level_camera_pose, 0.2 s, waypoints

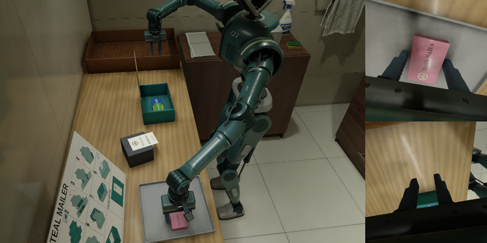R -138 803 1507, 0 100 0, 98 0 20, 30. L -4 968 585, 0 100 0, -98 0 -19, 66. Base. Camera 986, 1 66 75, 100 -1 0
R466701627500600500598500520030 L499742396500600500402500481066 B500500500

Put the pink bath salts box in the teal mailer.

L499742396500600500402500481063
